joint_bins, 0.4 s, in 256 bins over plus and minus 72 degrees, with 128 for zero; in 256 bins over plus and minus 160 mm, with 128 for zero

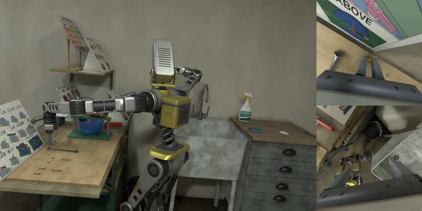R joints 3 115 22 116 -57 99 -147, 308 -349 298, 0 0 -100, 0 -100 0, 110. L joints 82 59 -94 67 -90 78 63, 503 441 27, 0 -1 -100, 81 -58 1, 15. Torso joints 414. Base. Camera -757 1244 580, 54 -82 -20, -82 -56 9

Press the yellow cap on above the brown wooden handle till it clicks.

128 127 128 129 127 128 128 255 138 131 128 138 129 138 133 0 130 128 128 128
